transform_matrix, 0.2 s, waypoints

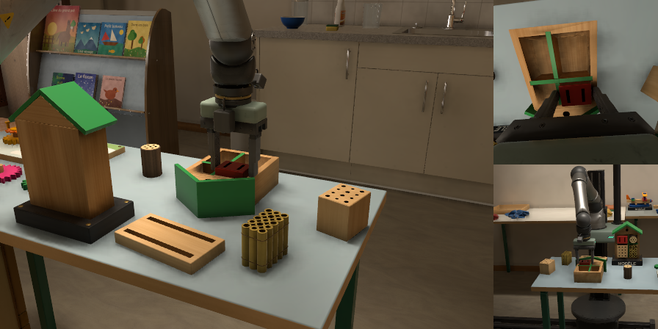R 639 9 72, 0 0 -100, 0 -100 0, 67. Camera -61 -354 376, 84 41 -36, 43 -90 0
matrix: 1.000 -0.004 0.000 0.639 -0.004 -1.000 0.000 0.009 0.000 0.000 -1.000 0.072; gripper: 0.067

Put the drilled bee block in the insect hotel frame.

matrix: 1.000 0.000 -0.002 0.639 0.000 -1.000 0.001 0.009 -0.002 -0.001 -1.000 0.078
